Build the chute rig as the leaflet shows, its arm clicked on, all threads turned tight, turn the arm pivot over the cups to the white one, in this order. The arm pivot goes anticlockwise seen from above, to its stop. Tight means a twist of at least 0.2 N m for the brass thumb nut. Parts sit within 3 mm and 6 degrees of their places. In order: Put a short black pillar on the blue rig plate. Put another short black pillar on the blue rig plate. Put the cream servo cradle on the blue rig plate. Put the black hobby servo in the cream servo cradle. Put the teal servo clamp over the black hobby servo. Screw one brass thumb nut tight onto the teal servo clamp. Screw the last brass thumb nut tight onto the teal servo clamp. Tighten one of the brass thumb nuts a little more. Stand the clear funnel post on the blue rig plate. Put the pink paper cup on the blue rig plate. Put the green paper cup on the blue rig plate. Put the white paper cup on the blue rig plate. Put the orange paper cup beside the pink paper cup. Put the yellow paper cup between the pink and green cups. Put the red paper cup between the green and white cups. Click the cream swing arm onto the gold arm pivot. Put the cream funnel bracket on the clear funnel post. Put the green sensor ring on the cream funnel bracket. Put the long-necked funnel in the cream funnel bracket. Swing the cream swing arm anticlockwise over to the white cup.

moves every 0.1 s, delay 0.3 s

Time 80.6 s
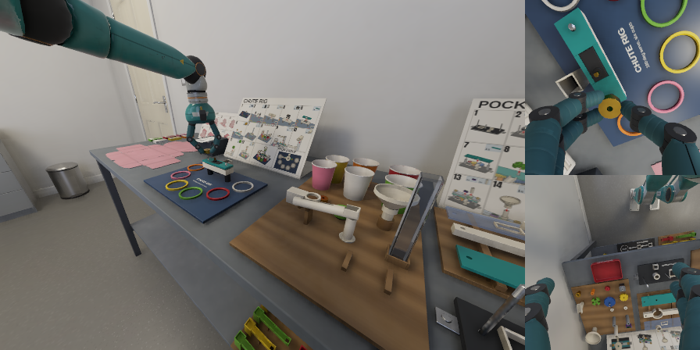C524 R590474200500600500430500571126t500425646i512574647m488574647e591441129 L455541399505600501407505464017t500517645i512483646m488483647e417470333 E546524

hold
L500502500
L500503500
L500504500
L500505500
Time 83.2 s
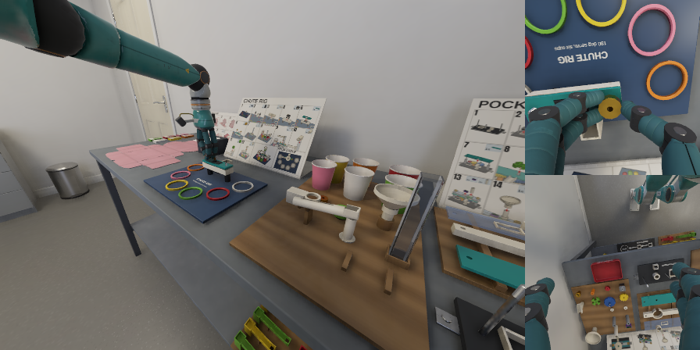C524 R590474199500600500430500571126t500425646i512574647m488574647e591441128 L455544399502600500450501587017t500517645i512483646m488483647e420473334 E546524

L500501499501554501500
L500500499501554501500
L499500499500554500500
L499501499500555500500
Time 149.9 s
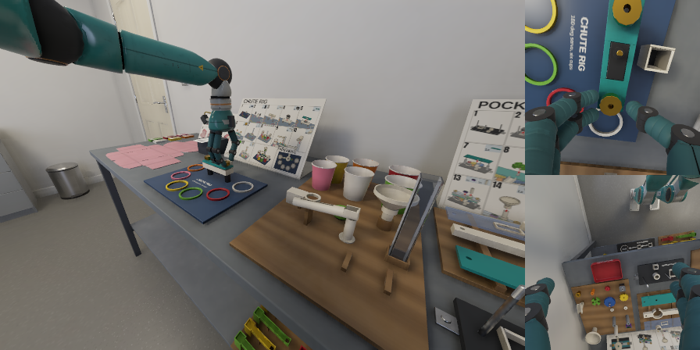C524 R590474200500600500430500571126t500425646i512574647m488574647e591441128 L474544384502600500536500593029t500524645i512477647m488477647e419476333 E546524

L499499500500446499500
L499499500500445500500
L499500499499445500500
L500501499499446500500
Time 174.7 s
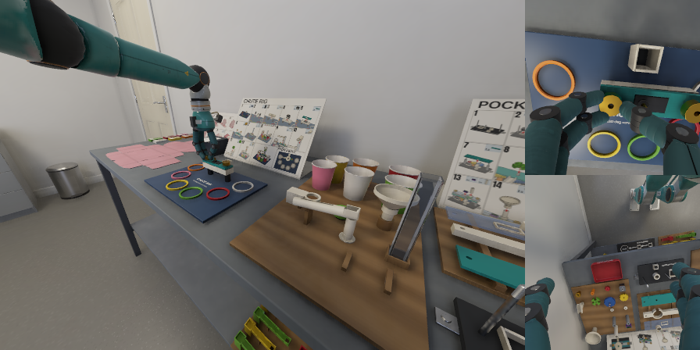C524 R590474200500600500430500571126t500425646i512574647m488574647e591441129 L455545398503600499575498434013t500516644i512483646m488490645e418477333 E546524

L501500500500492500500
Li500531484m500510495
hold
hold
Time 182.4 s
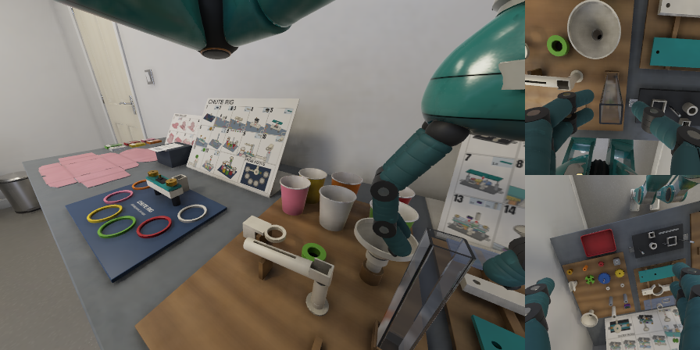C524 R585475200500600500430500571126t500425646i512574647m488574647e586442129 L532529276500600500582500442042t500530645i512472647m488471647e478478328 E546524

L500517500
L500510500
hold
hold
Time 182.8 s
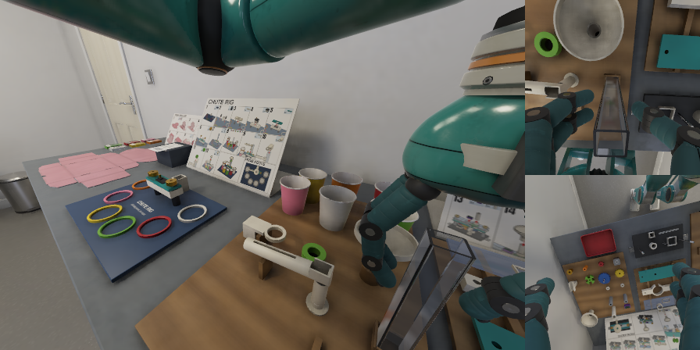C524 R585475200500600500430500571126t500425646i512574647m488574647e586442129 L532538276500600500582500442042t500530645i512472647m488471647e478483328 E546524

Lt500496500i500505500m500505500
Li500506500
Lt500495500m500505500
Lt500496500i500506500m500505500
Lt500496501i500506500m500505500
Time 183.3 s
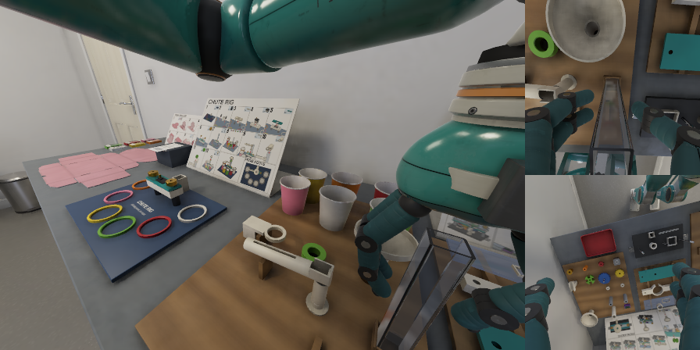C524 R585475200500600500430500571126t500425646i512574647m488574647e586441129 L532539276500600500582500442039t500529645i512473647m488473647e478483328 E546524

Lt500496501i500506500m500505500
Lt500495500i500506500m500505500
Lt500494500i500506500m500505500
Lt500496500i500502500m500505500
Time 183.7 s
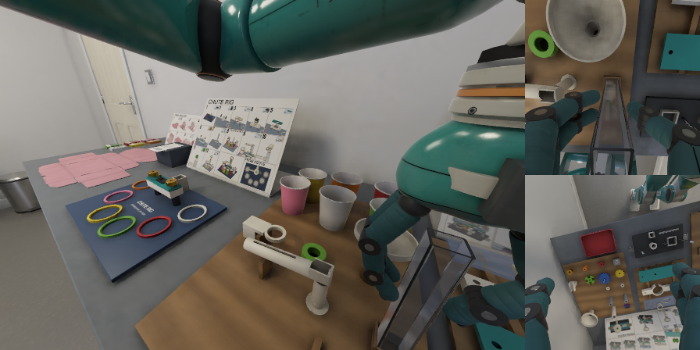C524 R585475200500600500430500571126t500425646i512574647m488574647e586442129 L532539276500600500582500442027t500524646i512480647m488479647e478483328 E546524

Lt500498499i500503499m500501500
Lt500491497i500508497m500506498
Lt500484493i500514494m500511495
Lt500479491i500517493m500515494
hold
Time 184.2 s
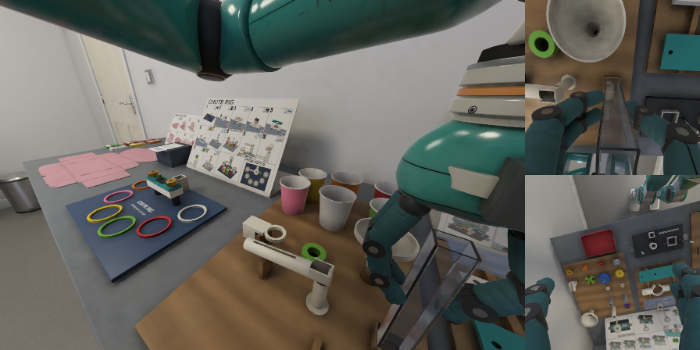C524 R585475200500600500430500571126t500425646i512574647m488574647e586442129 L532539276500600500582500442021t500521646i512483648m488482647e478483328 E546524

hold
L500489500
L500477500
L499464502
L495457505
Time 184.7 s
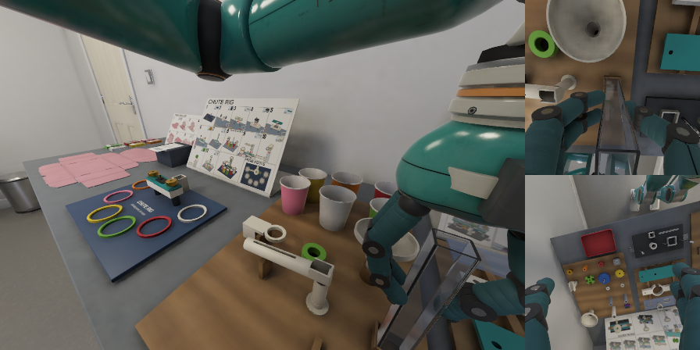C524 R585475200500600500430500571126t500425646i512574647m488574647e586442129 L532539276500600500582500442018t500519645i512484647m488483646e478482328 E546524

L485457515
L473464525
L464478534
L459491539
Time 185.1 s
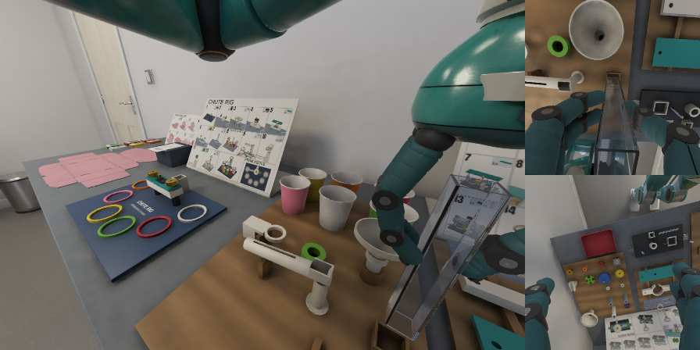C524 R585475199500600500430500571126t500425646i512574647m488574647e586441129 L530522278501600501582500442018t500519645i512484647m488483646e474472330 E546524

L457498540
L457499540
L457500541
L456500541
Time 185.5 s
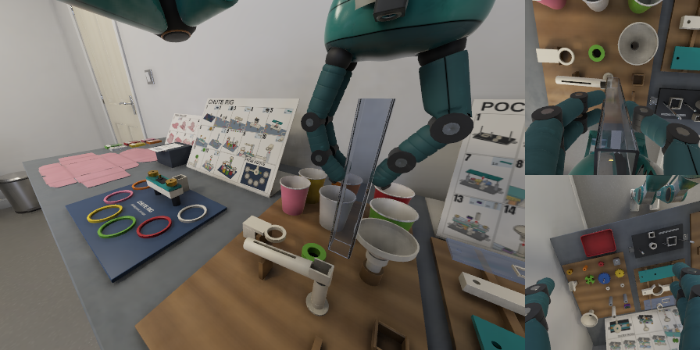C524 R585475200500600500430500571126t500425646i512574647m488574647e586442128 L514514293501600500582499442018t500519645i512484647m488483646e450468337 E546524

L456500541
L456500541
L457500541
L457500540
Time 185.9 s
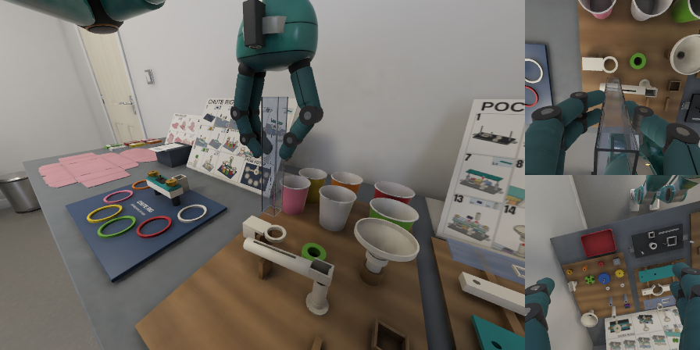C524 R585475200500600500430500571126t500425646i512574647m488574647e586441128 L495514311501600500582499442018t500519645i512484647m488483646e420463335 E546524

L456500540500501501500
L456500541
L456500541
L456500541
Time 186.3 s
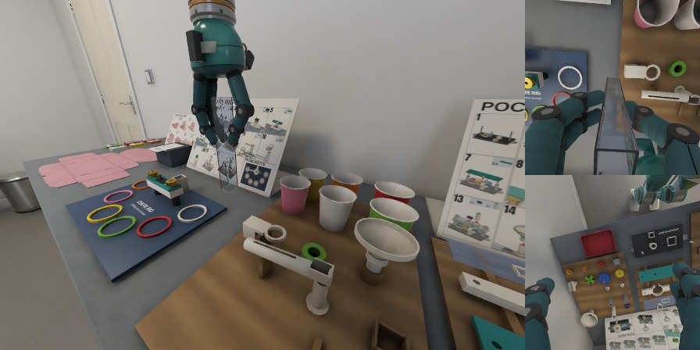C524 R585475200500600500430500571126t500425646i512574647m488574647e586442128 L476514329501600500582499442018t500519645i512484647m488483646e398452323 E546524

L456499541
L457500540
L460501536
L465504532
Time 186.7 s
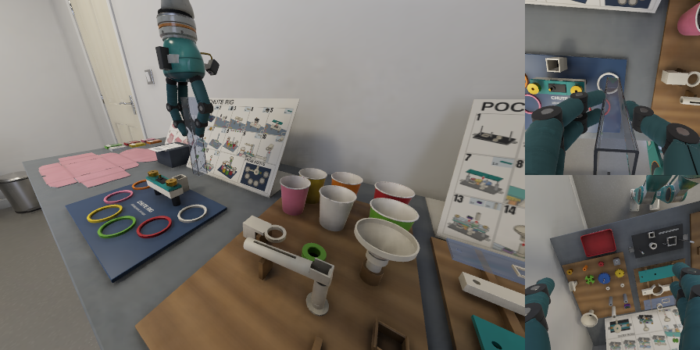C524 R585475200500600500430500571126t500425646i512574647m488574647e586442128 L456514348501600499581499442018t500519645i512484647m488483646e390443313 E546524

L472514526
L480524518
L490525510
L497520503
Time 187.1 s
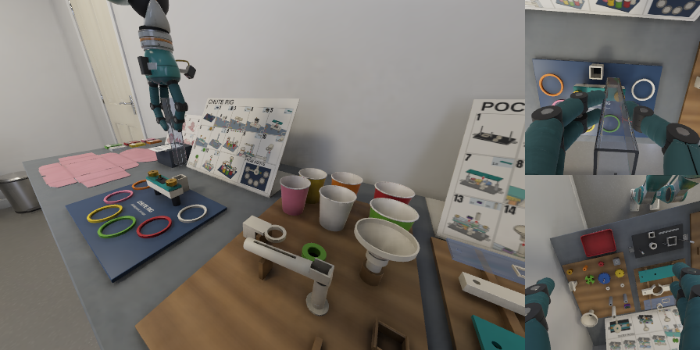C524 R585475200500600500430500571126t500425646i512574647m488574647e586441128 L440516364502600500581498442018t500519645i512484647m488483646e388441311 E546524

L500511500
L500504499
hold
hold
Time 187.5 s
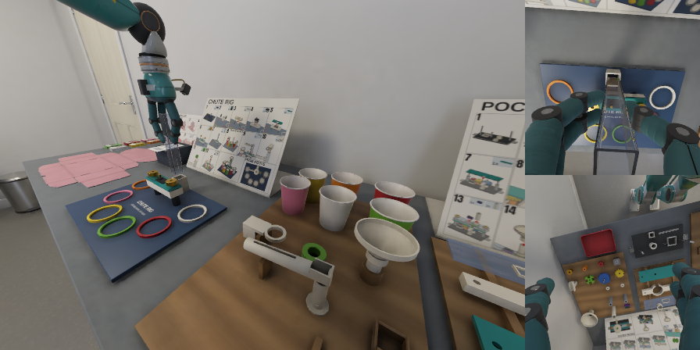C524 R585475200500600500430500571126t500425646i512574647m488574647e586441128 L436526367502600500581498442018t500519645i512484647m488483646e389444313 E546524

hold
L500501501500499499500
L500504501501498499500
L500506501501498500500
L500506500500499500500
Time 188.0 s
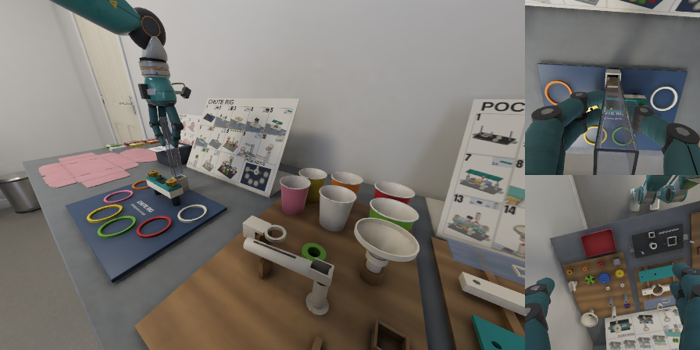C524 R585475200500600500430500571126t500425646i512574647m488574647e586441129 L436526367502600500581499442018t500519645i512484647m488483646e389444313 E546524

L500505500
L500505500
L500506500
L500506500
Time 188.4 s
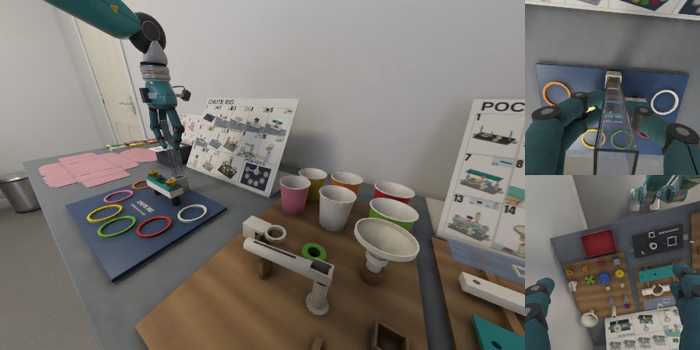C524 R585475200500600500430500571126t500425646i512574647m488574647e586442129 L436528368502600501583498444018t500519645i512484647m488483646e389444313 E546524

L500505500
L500505500
L500506500
L500506500
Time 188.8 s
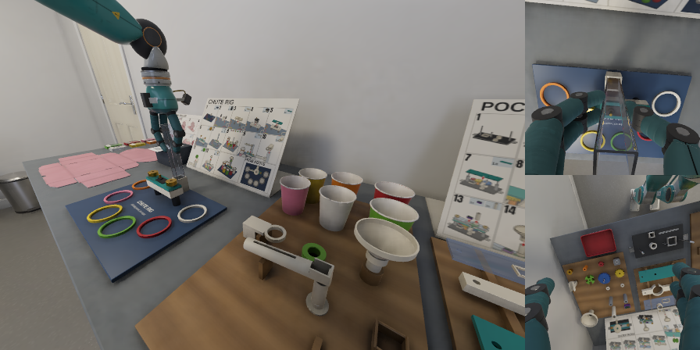C524 R585475200500600500430500571126t500425646i512574647m488574647e586442129 L436531368502600501583498444018t500519645i512484647m488483646e389445314 E546524

L500505500
L500505500
L500505500
L500505500
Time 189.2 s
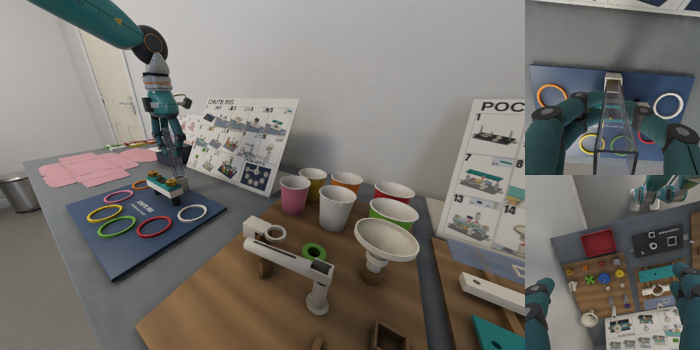C524 R585475200500600500430500571126t500425646i512574647m488574647e586442129 L436533368502600500583498444018t500519645i512484647m488483646e390446315 E546524

L500506500
L500506500
L500506500
L500505500
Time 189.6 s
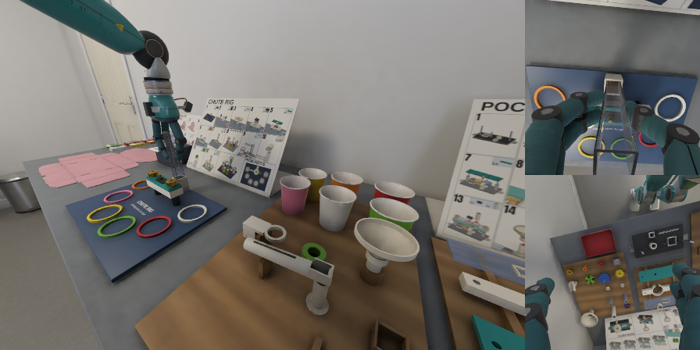C524 R585475200500600500430500571126t500425646i512574647m488574647e586441129 L436536368502600501583498444018t500519645i512484647m488483646e390447315 E546524

L500505500
L499505499
L499504499
hold
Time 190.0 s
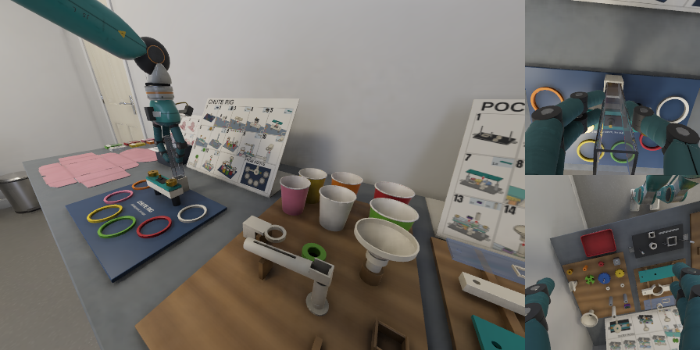C524 R585475200500600500430500571126t500425646i512574647m488574647e586442129 L436538368502600501583498444018t500519645i512484647m488483646e390448316 E546524

hold
L500500500t500490496i500508497m500508497
Lt500501500i500501500m500501500
Lt500502500i500499500m500499500
Lt500502500i500497500m500497500
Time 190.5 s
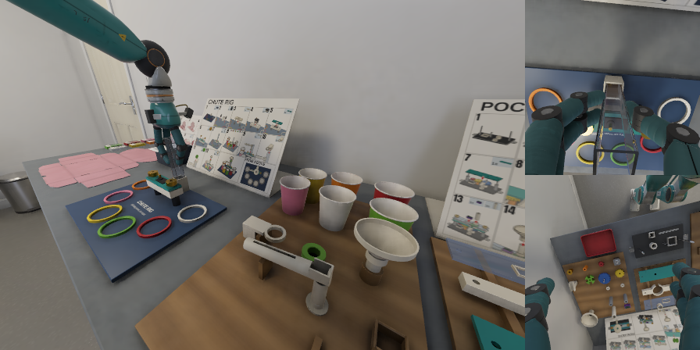C524 R585475200500600500430500571126t500425646i512574647m488574647e586442129 L436539368502600501583498444018t500519645i512484647m488483646e390448316 E546524

Lt500503500i500496500m500496500
L500498500t500507500i500490500m500491500
L500487500t500515500i500483500m500484500
L500474500t500522500i500477500m500478500
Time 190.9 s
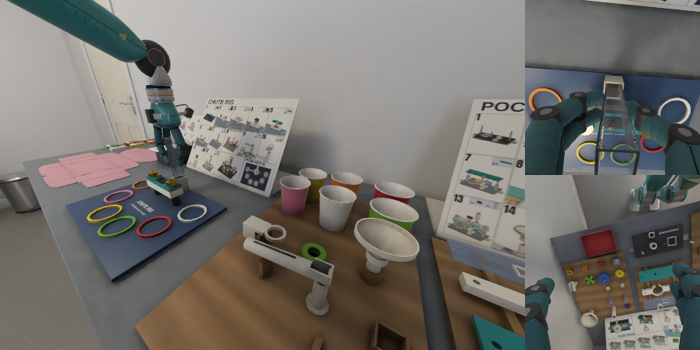C524 R585475200500600500430500571126t500425646i512574647m488574647e586442129 L436539368502600501583498444023t500522646i512482647m488481647e390448316 E546524

L500461500t500526500i500474500m500474500
L501453500i500479500m500479500
L508457499500498500500i500487499
L517468496500497500500
